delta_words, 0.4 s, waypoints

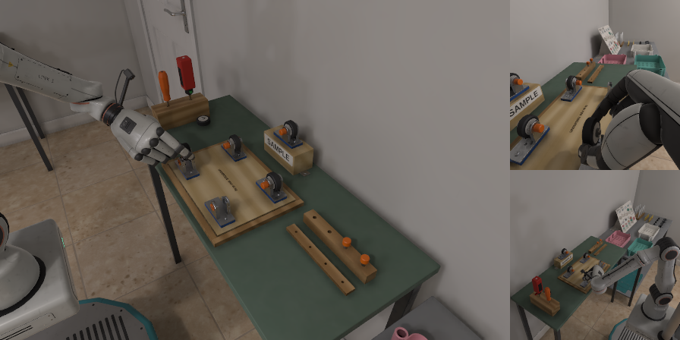R -217 574 812, 63 74 23, 51 -17 -84, 26, tips 21 35 176, 22 99 178, 9 64 89, -14 61 80, -31 60 72. Base. Camera 665, -2 62 78, 100 3 0

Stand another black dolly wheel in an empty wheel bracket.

R left 2 down 2 near 2 tipaway 2 tipright 3 close 16t503524494i503476494m500500500r500500500l501500500 B500500500
